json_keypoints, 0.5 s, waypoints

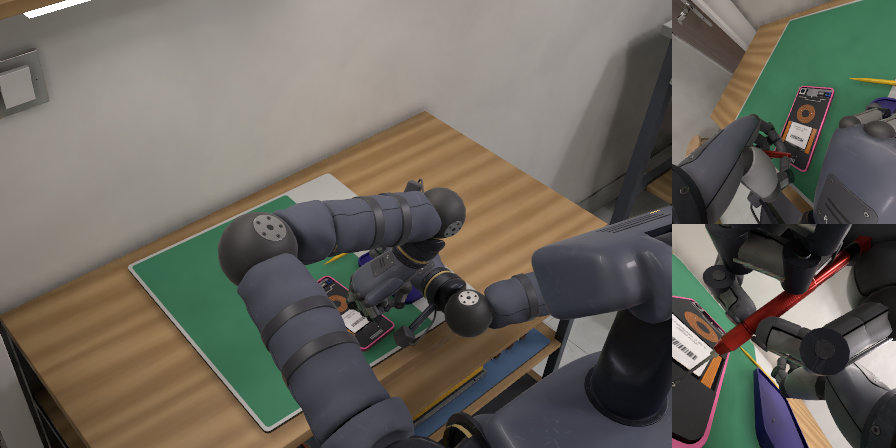R 608 -21 836, 77 -5 -64, 62 31 73, 0, tips 35 65 102, 21 42 64, 5 40 64, -10 38 59, -22 38 55. L 476 51 848, -9 -14 -99, -25 -96 15, 0, tips 18 -36 106, 19 -56 107, 7 -45 63, -10 -43 56, -22 -42 51. Base. Camera -283 470 1796, 69 -31 -66, -39 -92 2
{"right": {"points": [515.6, -15.7, 911.9, 601.9, -24.3, 828.3, 614.2, -18.1, 842.8], "thumb": [34.8, 65.2, 101.9], "index": [20.7, 41.7, 63.9], "middle": [5.4, 40.0, 64.2], "ring": [-9.9, 38.0, 59.0], "little": [-22.1, 37.8, 54.9]}, "left": {"points": [486.8, 67.0, 966.5, 473.8, 41.2, 849.6, 478.7, 60.3, 846.6], "thumb": [17.9, -35.9, 106.3], "index": [18.9, -56.3, 107.4], "middle": [6.9, -44.7, 63.1], "ring": [-9.9, -42.8, 56.4], "little": [-21.6, -41.5, 51.3]}, "base": [0.0, 0.0, 0.000]}

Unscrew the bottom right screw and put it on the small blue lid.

{"right": {"points": [516.0, -15.7, 911.6, 602.2, -24.3, 828.0, 614.5, -18.1, 842.4], "thumb": [34.3, 65.5, 101.7], "index": [20.6, 41.7, 64.5], "middle": [5.4, 39.7, 64.3], "ring": [-9.9, 38.0, 58.9], "little": [-21.8, 37.4, 55.0]}, "left": {"points": [487.8, 66.3, 970.0, 473.1, 41.3, 853.1, 479.2, 60.2, 850.1], "thumb": [18.5, -43.2, 102.6], "index": [18.9, -52.4, 105.6], "middle": [6.9, -44.6, 63.1], "ring": [-10.0, -42.9, 56.5], "little": [-21.3, -41.6, 51.4]}}
